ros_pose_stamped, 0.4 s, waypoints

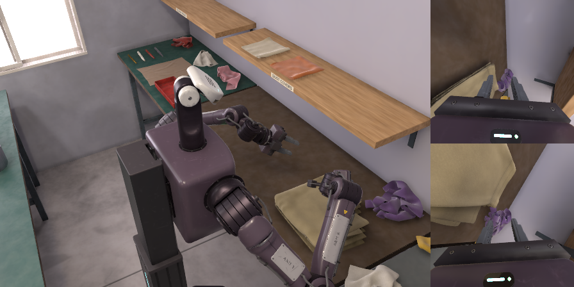R 553 -139 179, 70 31 -65, 41 58 71, 40. L 511 136 198, 80 -23 -55, 53 -15 83, 40. Base. Camera -276 -887 1176, 33 73 -59, 89 -46 -7
right_pose: {position: {x: 0.5531, y: -0.1393, z: 0.1790}, orientation: {x: 0.346, y: 0.839, z: 0.303, w: 0.290}}
right_gripper: {position: 0.0400}
left_pose: {position: {x: 0.5108, y: 0.1360, z: 0.1982}, orientation: {x: 0.704, y: 0.531, z: 0.285, w: 0.376}}
left_gripper: {position: 0.0396}
base: {forward: 0.0000, left: 0.0000, turn_left: 0.000}

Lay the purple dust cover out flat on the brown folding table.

right_pose: {position: {x: 0.5933, y: -0.1489, z: 0.1554}, orientation: {x: 0.140, y: 0.914, z: 0.237, w: 0.297}}
left_pose: {position: {x: 0.5109, y: 0.1364, z: 0.1978}, orientation: {x: 0.704, y: 0.531, z: 0.285, w: 0.376}}
